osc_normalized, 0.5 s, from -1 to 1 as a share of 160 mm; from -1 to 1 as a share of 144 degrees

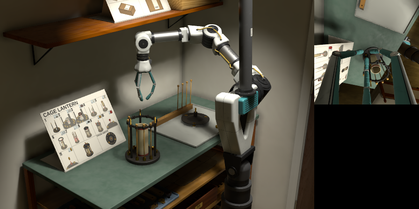R 585 -39 261, -2 2 -100, -97 25 2, 24, tips 0 -18 199, 16 9 199, -16 9 199. Base. Camera -776 1592 1108, 57 -73 -38, -79 -61 0

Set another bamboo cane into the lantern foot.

[0.146, -0.866, -0.047, 0.000, -0.004, 0.163, 0.73, 0.000, 0.000, 0.000, 0.000, 0.000, 0.000, 0.000, 0.000, 0.000, 0.000, 0.000, 0.000]
